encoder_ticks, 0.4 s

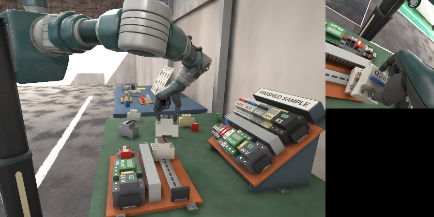R joints 83 88 -96 105 119 -93 -117, 318 -366 168, 2 1 -100, -66 75 -1, 25, tips 15 19 124, 15 73 125, 6 45 63, -10 42 56, -22 41 51. Torso joints 803. Base. Camera -191 -825 390, 70 66 -27, 69 -73 0
2991,3054,955,3246,3408,994,713,25,15,19,124,15,73,125,6,45,63,-10,42,56,-22,41,51,803,0,0,2048

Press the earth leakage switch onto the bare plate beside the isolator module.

2948,3117,938,3264,3321,938,520,10,16,36,121,17,57,122,7,44,63,-11,42,56,-21,41,52,803,0,0,2048
